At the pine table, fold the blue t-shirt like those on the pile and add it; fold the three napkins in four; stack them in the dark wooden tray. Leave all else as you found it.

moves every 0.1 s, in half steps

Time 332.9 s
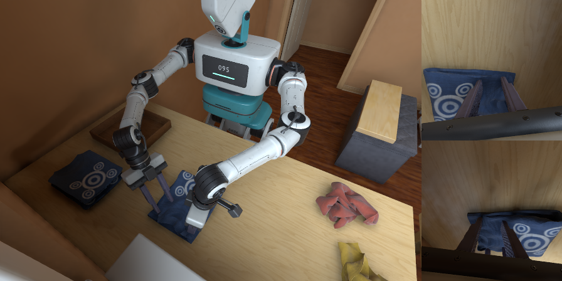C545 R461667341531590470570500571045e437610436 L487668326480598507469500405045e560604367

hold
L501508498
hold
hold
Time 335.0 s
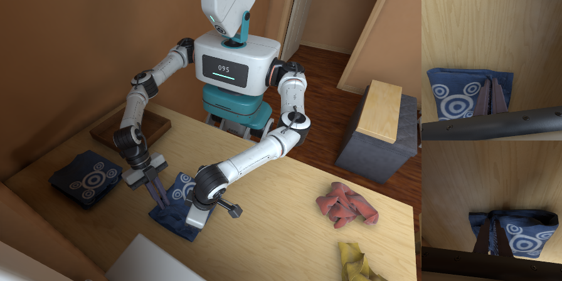C545 R462667341531590470570500572010e437610435 L487668326480598507469500405004e560604367

R497508501502500501495
R497508501500500500495
L501508498
L501508498499500497490
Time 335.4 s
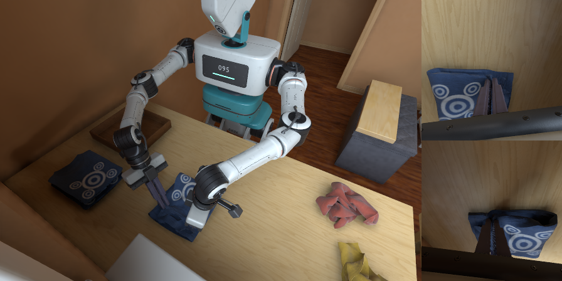C545 R462667341531590470570500572006e436610436 L487668326480598507469500405004e560604367

hold
R498508499502500501490 L501508498500500500500
hold
hold
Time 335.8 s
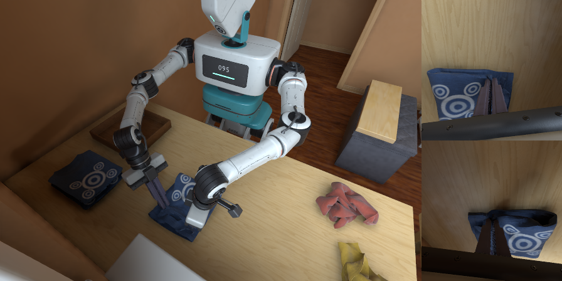C545 R462667341531590470570500572005e437610436 L487668326480598506468500405004e560604367

hold
R497504501 L503504499
R498500504 L504500502498500499500
R501492507499500502500 L504492505496502498500
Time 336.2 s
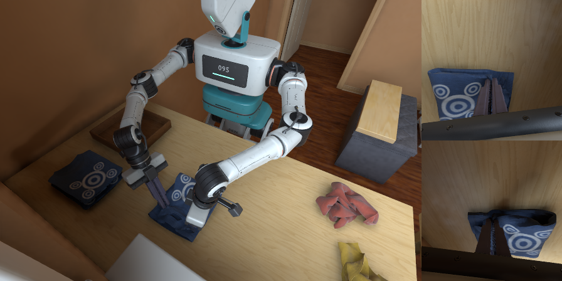C545 R462667341531590470570500572005e436610436 L487667326480598506468499405004e561603367

R504482509496498503500 L505484507
R504478509 L506478510496502498500
R506478510499498502500 L507476508
R506478510497498501500 L507476508496502498500
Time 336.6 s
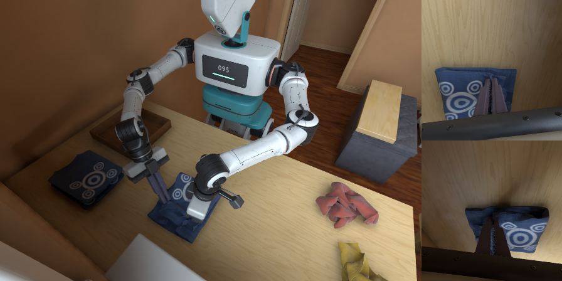C545 R463662343530590469568503573005e432608438 L489663328481598503467497406004e564601366

R506478510497498501500 L506478510
R504480509497498501500 L504482509498502499500
R503484506 L503484506497502501500
R503490504 L503488504
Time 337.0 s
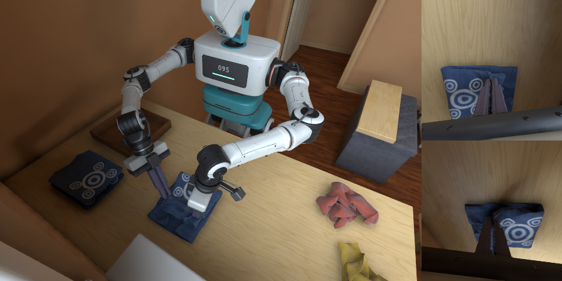C545 R464658345529590467568505573005e429607440 L490659330482598501465495406004e567599366

R502494501500498500500 L501492503
R500496500
hold
hold
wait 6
